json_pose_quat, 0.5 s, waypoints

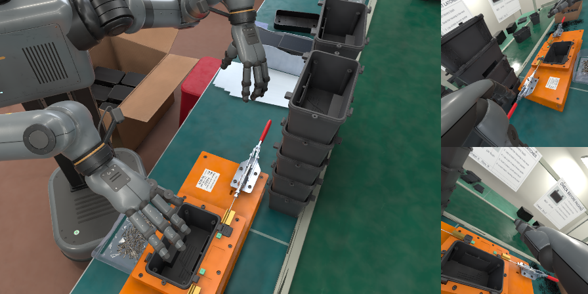R 570 168 228, 17 7 -98, 86 48 18, 26, tips 58 104 74, 33 139 101, 6 153 102, -22 144 97. L 292 471 238, -6 -18 -98, -98 -18 10, 96, tips 17 13 122, 29 -106 123, 6 -107 125, -18 -107 121. Camera 899 177 840, -56 24 -79, 37 93 2
{"right": {"position": [0.570, 0.168, 0.228], "rotation": [0.058, 0.503, 0.859, 0.073], "gripper": 0.026, "thumb": [0.058, 0.104, 0.074], "index": [0.033, 0.139, 0.101], "middle": [0.006, 0.153, 0.102], "ring": [-0.022, 0.144, 0.097]}, "left": {"position": [0.292, 0.471, 0.238], "rotation": [0.089, 0.766, -0.636, 0.031], "gripper": 0.096, "thumb": [0.017, 0.013, 0.122], "index": [0.029, -0.106, 0.123], "middle": [0.006, -0.107, 0.125], "ring": [-0.018, -0.107, 0.121]}}

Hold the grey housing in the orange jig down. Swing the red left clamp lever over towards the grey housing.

{"right": {"position": [0.561, 0.188, 0.122], "rotation": [0.098, 0.323, 0.933, 0.127], "gripper": 0.027, "index": [0.033, 0.141, 0.098], "middle": [0.006, 0.152, 0.102]}, "left": {"position": [0.240, 0.481, 0.146], "rotation": [0.174, 0.812, -0.554, 0.061]}}
